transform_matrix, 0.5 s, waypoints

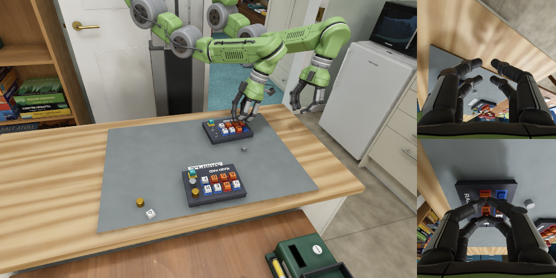R 435 170 66, 5 -31 -95, 99 15 0, 0, tips 18 -8 146, 18 8 147, -18 5 145, -18 -5 145. L 468 387 112, 13 -20 -97, 84 54 0, 14, tips 18 15 147, 18 -15 147, -18 -15 147, -18 15 147. Base. Camera 1118 -107 546, -76 18 -63, 20 98 4
right matrix: -0.137 0.989 0.049 0.435 0.940 0.146 -0.308 0.170 -0.312 0.004 -0.950 0.066; gripper: 0.000; thumb: 0.018 -0.008 0.146; index: 0.018 0.008 0.147; middle: -0.018 0.005 0.145; ring: -0.018 -0.005 0.145
left matrix: -0.522 0.844 0.128 0.468 0.819 0.537 -0.203 0.387 -0.240 -0.001 -0.971 0.112; gripper: 0.014; thumb: 0.018 0.015 0.147; index: 0.018 -0.015 0.147; middle: -0.018 -0.015 0.147; ring: -0.018 0.015 0.147
base: 0.000 0.000 0.000

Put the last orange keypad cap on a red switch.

right matrix: -0.131 0.990 0.042 0.429 0.941 0.138 -0.308 0.164 -0.311 -0.001 -0.951 0.048; thumb: 0.018 0.013 0.134; index: 0.018 -0.023 0.127; middle: -0.018 -0.021 0.128; ring: -0.018 0.023 0.127
left matrix: -0.522 0.843 0.127 0.469 0.819 0.537 -0.203 0.388 -0.239 -0.002 -0.971 0.111; gripper: 0.015; thumb: 0.018 0.016 0.146; index: 0.018 -0.016 0.147
